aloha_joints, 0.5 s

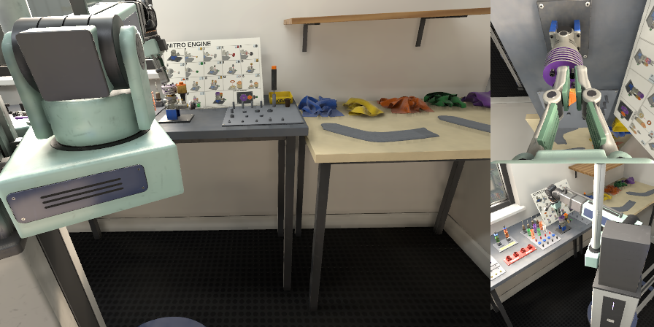R joints -72 99 73 73 -12 -101 98, 278 545 1002, 18 -10 -98, 48 88 0, 5. Torso joints 642. Base. Camera 68 -543 1161, 39 81 -44, 89 -45 -5
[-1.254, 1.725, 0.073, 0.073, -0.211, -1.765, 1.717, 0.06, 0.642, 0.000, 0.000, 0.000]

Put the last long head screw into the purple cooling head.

[-1.255, 1.716, 0.073, 0.073, -0.214, -1.760, 1.718, 0.00, 0.642, 0.000, 0.000, 0.000]
